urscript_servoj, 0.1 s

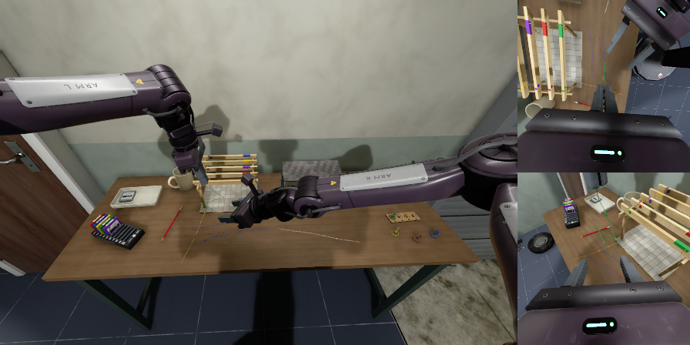R joints 102 30 -125 105 -7 -9 101, 545 72 187, 40 70 -59, 86 -51 -2, 61. L joints 123 23 -127 76 -65 41 54, 588 141 282, 0 -18 -98, -100 0 0, 2. Torso joints 754. Camera 142 -3 676, 77 -3 -64, -4 -100 0
servoj([1.7757, 0.5155, -2.1734, 1.8256, -0.1161, -0.1503, 1.7605]) # right
rq_move(114) # right
servoj([2.1453, 0.3958, -2.2157, 1.3266, -1.1388, 0.7135, 0.9451]) # left
rq_move(251) # left
set_torso([0.754])

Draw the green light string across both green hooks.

servoj([1.7350, 0.4964, -2.1795, 1.7119, -0.0405, 0.0341, 1.6466]) # right
rq_move(118) # right
servoj([2.1458, 0.3965, -2.2155, 1.3275, -1.1391, 0.7135, 0.9451]) # left
rq_move(245) # left
